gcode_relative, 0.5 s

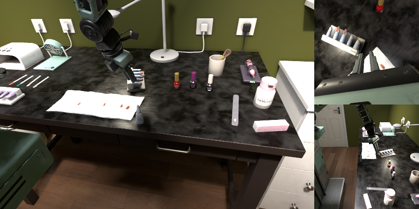R 779 -128 87, 31 -21 -92, -56 -83 0, 17. Camera 184 -383 428, 78 21 -59, 22 -97 -6

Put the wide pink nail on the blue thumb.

G91 G1 X-76.1 Y1.6 Z-21.5 A-0.5 B-1.2 C23.2 S16.7
